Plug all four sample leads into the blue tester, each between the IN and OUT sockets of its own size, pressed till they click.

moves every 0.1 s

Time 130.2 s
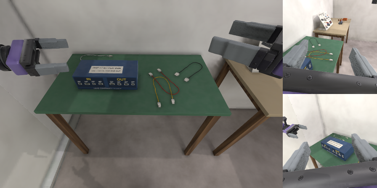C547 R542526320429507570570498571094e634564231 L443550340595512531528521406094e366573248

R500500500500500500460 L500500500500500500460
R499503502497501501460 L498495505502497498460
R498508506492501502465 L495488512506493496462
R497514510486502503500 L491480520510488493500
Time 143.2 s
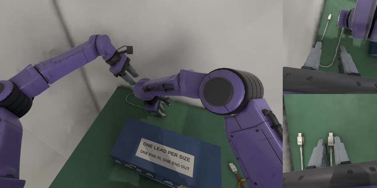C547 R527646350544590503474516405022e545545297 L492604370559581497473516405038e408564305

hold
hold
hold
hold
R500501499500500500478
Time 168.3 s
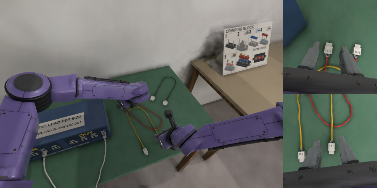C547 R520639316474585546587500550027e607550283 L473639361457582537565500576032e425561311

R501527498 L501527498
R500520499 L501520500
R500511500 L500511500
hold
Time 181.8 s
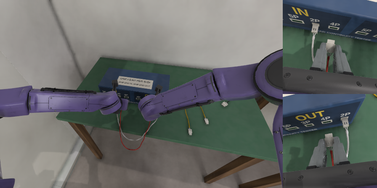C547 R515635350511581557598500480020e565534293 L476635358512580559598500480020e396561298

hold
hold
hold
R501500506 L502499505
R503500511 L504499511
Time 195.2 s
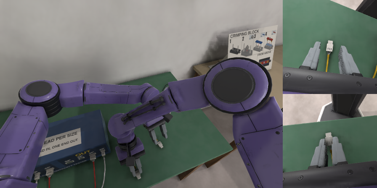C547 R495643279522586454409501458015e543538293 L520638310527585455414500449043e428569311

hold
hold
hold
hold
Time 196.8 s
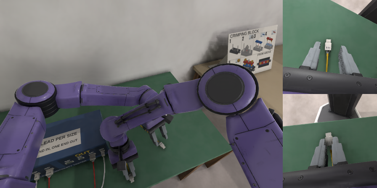C547 R489643277522586453409500458015e541542294 L521638309531585458419500441043e426569311

R492499496e499507502 L504522498499491500500
R492500496e500508503 L503526498499491500500
Re502508504 L502520499
L500511500
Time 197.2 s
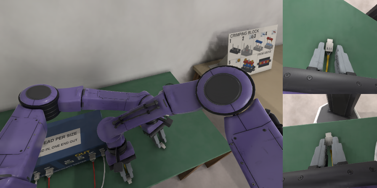C547 R487643276522586453409500458015e541545295 L522645308534585460425499434027e426573311

hold
L500501500
hold
L500501500500500500474
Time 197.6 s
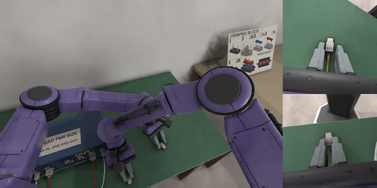C547 R487643276522586453409500458015e542545296 L522646309535585460425500434026e425574311

hold
hold
hold
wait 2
R502487502500496500500 L499486507500496500500
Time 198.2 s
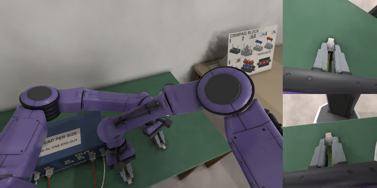C547 R487643276522586453409500458015e542545296 L522646309535585460425500434015e425574311

R505473505500491500500 L497470515500492500500
R508458508500486500500 L495452524500488500500
R511452508499483500500 L494445528500486500500
R513449510499481500500e512476491 L492442532500483500500
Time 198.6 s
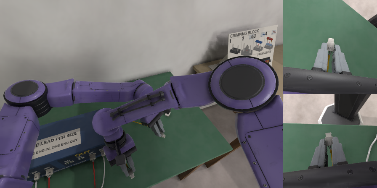C547 R490629278528586458417500444015e544538293 L520631317540585466435500424015e421568310

R515447512499479500500e513477490 L491442534500481500500
R516447515500478499500e513477489 L488444536500480500500
R517447515500477499500e511476487 L487446536500480500500
R516448516500476499500e510477487 L486448536500480500500
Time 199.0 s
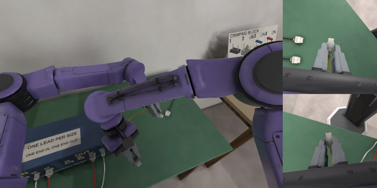C547 R495611283538586466434499424015e549530290 L516611329547585476455500411015e415559307

R516451516500476499500e510480487 L485450536500480500500
R515456517500476499500 L482455535500479501500
R514463518500476499500 L479461532500479501500
R512469519500476499500 L475469530500479500500
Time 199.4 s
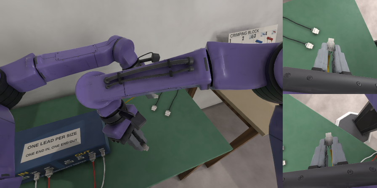C547 R500596289546586479459500409015e553523285 L510595341551585489479500402015e410552304

R510474520500477499500 L473475528500480500500
R508479520500477500500e507498500 L470480526500480500500
R508483521500477500500e508501503 L468484525500480500500
R507486521500477500500e509504505 L467487523500479500500
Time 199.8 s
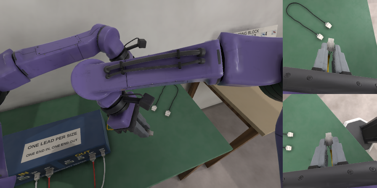C547 R503589296550586492486499401015e556522285 L499589350553585501503500400015e404549300

R507488521500477500500e509505505 L466489523500479501500
R505489521500476500500e509507506 L465490521500479501500
R505491523500476500500e510509507 L464490521500480501500
R504492524500477500500e511511509 L464491519500480500500
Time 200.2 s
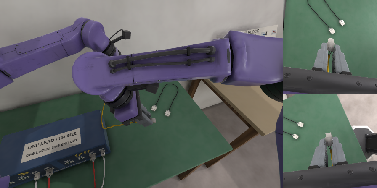C547 R505585304550586506514499401015e559524287 L487585358550585514528500404015e397548295

R504493525501477500500 L464492518500480500500
R503493526501477500500e511510508 L463493516500479500500
R502494527501476500500e511509507 L463495514500479501500
R501495528500477500500e511508505 L462496512500479501500
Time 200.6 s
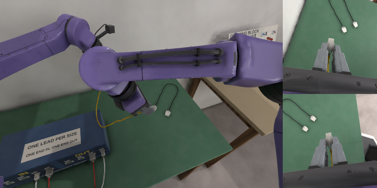C547 R506583313546586520541499409015e563528289 L474583363545585526551499414015e392547290

R500496529500477500500e512513508 L462496511500480501500
R500497530500477500500e513517510 L462497510500480500500
R500497531501477500500e514519510 L462497509500480500500
R500498530501478500500e514520510 L462498508500480500500
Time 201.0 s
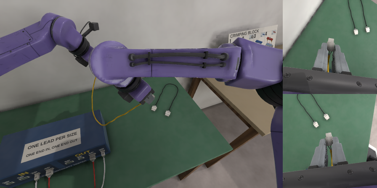C547 R506581324539586532565499424015e567533292 L461582367538585537571499429015e386547284

R500498528501479500500e513520509 L464498507500481501500
R499498522501483500500e510515507 L472498505500485501500
R499499516500488501500e507509504 L481498503500490501500
Re504504501 L490499502
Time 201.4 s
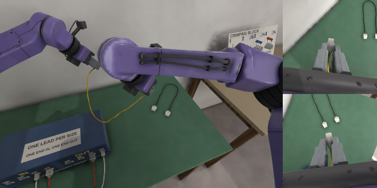C547 R506581331532586539578500438015e570538295 L451581368530585542582500442015e383548281

R500500503 L496500500500498500500
R500500500501499500500
hold
hold
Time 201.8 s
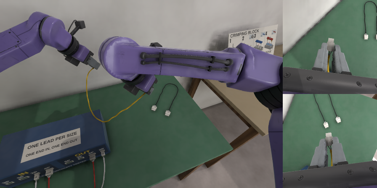C547 R506581332531586540579500439015e571539295 L451581369530585543582500443015e383548280

hold
B500500500
B496500505
B486500515
L499499499 B473499529
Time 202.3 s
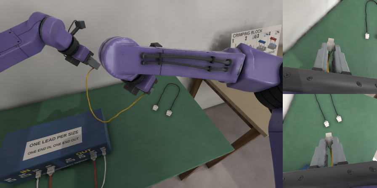C547 R505581331531586540579500439015e570539294 L450581368530586542582500443015e382548279

L497497496 B459499538
R497496494 L497496494 B448499546
B440498556
B435497566
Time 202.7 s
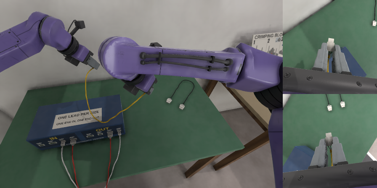C547 R505581332531586540579500439015e571539295 L450581368530585543582500443015e383548280

L499499499500499500500 B432497570
R499500499 B432497569
R500500499 B435497567
B442498562
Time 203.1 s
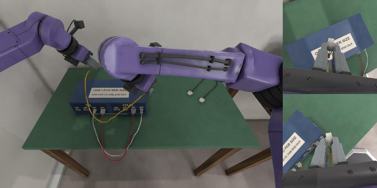C547 R505580332531586540579500439015e571539295 L450581368530585543583499444015e383548280

B451499552
B463500540
L503502504 B476500528
R503501503 B489501514
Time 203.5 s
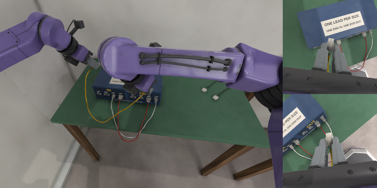C547 R505580332531586541579500439015e571539296 L450580369530585543583500444015e383548281

L503502504499501501500
hold
L502501502
hold
